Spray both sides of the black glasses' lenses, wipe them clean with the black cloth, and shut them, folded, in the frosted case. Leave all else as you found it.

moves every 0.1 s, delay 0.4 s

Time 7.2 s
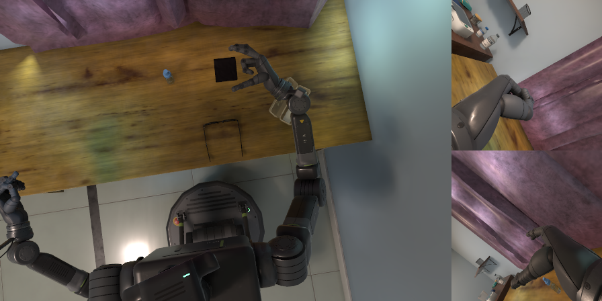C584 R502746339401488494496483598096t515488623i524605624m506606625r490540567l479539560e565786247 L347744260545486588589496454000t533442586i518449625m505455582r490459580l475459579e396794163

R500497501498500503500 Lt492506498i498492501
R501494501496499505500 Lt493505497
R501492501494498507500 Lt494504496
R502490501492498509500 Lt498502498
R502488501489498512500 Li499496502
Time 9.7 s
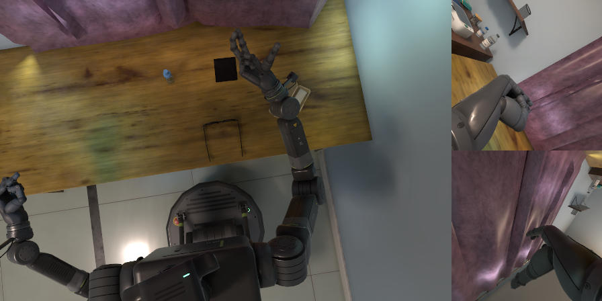C584 R517718348499414552410522536096t515488623i524605624m506606625r490540567l479539560e564786248 L347744260545486588589496454000t521456580i518454624m506456574r490460566l478461560e396794163

R490528507466485544500e494505498
R488537506466490539500e493505497
R486546502466496533500e491507495
R484552497466499529500e491507494
R483554492466502527500e491507494
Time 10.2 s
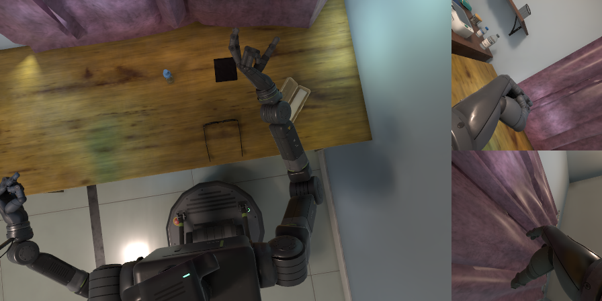C584 R516726353521462590407463506096t515488623i524605624m506606625r490540567l479539560e562787248 L347744260545486588589496454000t521456580i518454624m506456574r490460566l478461560e396794163

R483554487467503525500e491506494
R482553482468503523500e491506494
R481551478469504521500e491506494
R481547474471505518500e492505495
R483544471472505516500e493505495
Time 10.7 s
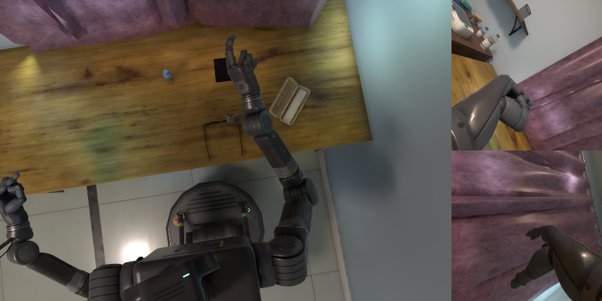C584 R508752352520530593438430535096t515488623i524605624m506606625r490540567l479539560e558790245 L347744260545486588589496454000t521456580i518454624m506456574r490460566l478461560e395794163

R484541469474506514500e493505495
R485537468475506512500e493504496
R487532468477506510500e493503496
R489528469479505508500e494503497
R490523471482505506500e495503497
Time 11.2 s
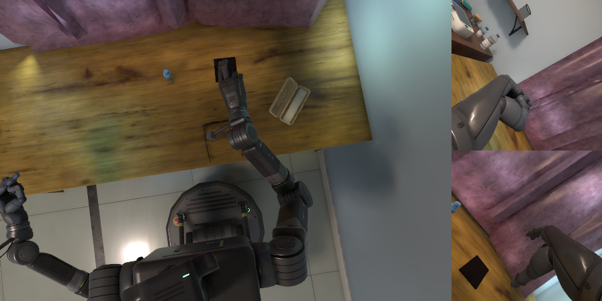C584 R499776340509572568462439569096t515488623i524605624m506606625r490540567l479539560e554793242 L347744260545486588589496454000t521456580i518454624m506456574r490460566l478461560e396794163

R492520473484505505500e495502498
R494516477486505504500e496502498
R496513480488504503500e496502498
R497509484491503502500e497501499
R498507489493502501500e498501499
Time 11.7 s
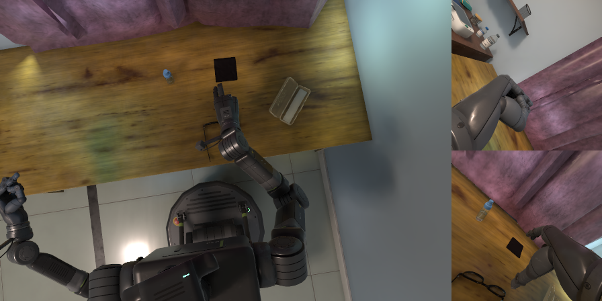C584 R492793321500594534479467592096t515488623i524605624m506606625r490540567l479539560e551795240 L347744260545486588589496454000t521456580i518454624m506456574r490460566l478461560e396794163

R499504493e498500500
R500502497498500500500
hold
hold
hold
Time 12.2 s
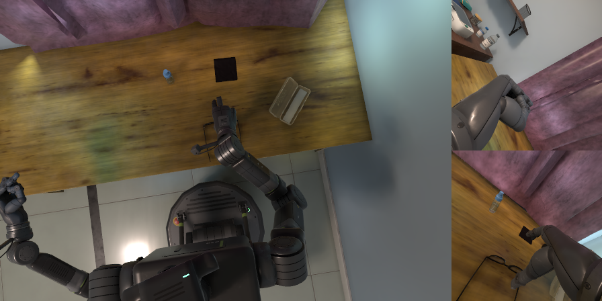C584 R490799312498598519485481597096t515488623i524605624m506606625r490540567l479539560e549796239 L347744260545486588589496454000t521456580i518454624m506456574r490460566l478461560e395794163

hold
hold
R502500502
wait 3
Rt500503501i500494501m500497500 L506501506499501505500
R501501501t500509501i500488501m500491500 L512504513497503510500
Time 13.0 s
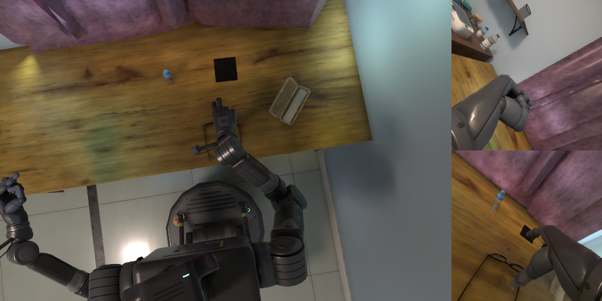C584 R490799311498598517485482597096t515488623i524605624m506606625r490540567l479539560e549796239 L347744260545486588589496454000t521456580i518454624m506456574r490460566l478461560e395794163

R501502501t500512501i500486500m500488500 L522507524495505518500
R501503501t500511500i500488500m500488500 L529510533493507525500
R500504501t500511500i500488500m500488500 L535512539492509531500
R500504501t500513500i500487500m500488500 L537512540491509532500
R501504501t500514500i500488500m500488500 L537513540491509532500
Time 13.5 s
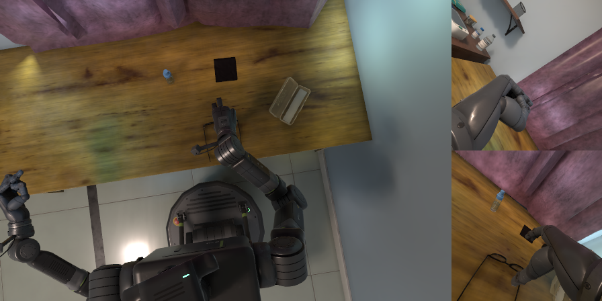C584 R490799312498598518485482597089t515494624i524596626m506600625r490540567l479539560e549796239 L349746263548492587588503452000t521456580i518454624m506456574r490460566l478461560e395794163

R501504501499500501500t500512500i500488500m500488500 L537512539492509532500
R501505501t500510500i500490500m500488500 L538513540492509533500
R501504501t500509500i500495500m500489500 L539513540491509533500
R501504501t500508500i500497500m500495500 L539513540491509532500
R501504500t500503500m500496500 L540513540491509532500
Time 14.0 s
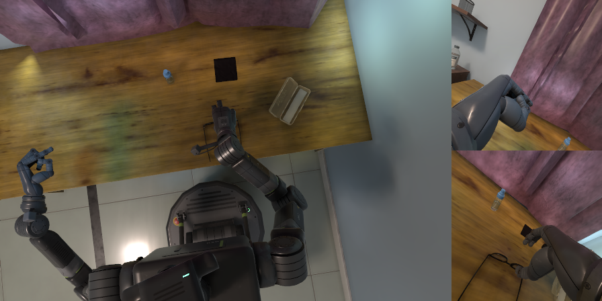C584 R490801312498598517485482597049t515514624i524576625m506581625r490540567l479539560e549796238 L367754281555531578569536437000t521456580i518454624m506456574r490460566l478461560e386792169

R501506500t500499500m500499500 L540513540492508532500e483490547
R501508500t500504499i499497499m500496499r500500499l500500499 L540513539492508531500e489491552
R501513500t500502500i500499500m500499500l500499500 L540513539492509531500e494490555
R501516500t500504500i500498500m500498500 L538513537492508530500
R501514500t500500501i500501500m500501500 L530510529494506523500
